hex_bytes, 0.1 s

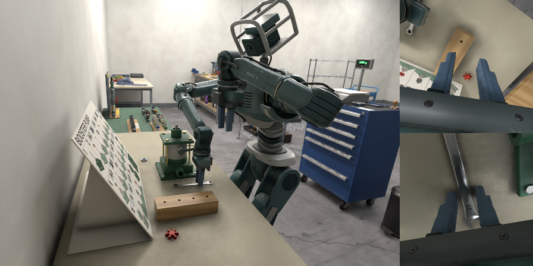R 19 508 962, -3 100 0, -27 -1 96, 26. L 93 222 813, 1 100 0, 56 0 -83, 31. Base. Camera 523, 1 29 96, 100 -4 0

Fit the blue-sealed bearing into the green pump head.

8357FF7908148127FFC32800800800800800800B8D800800800
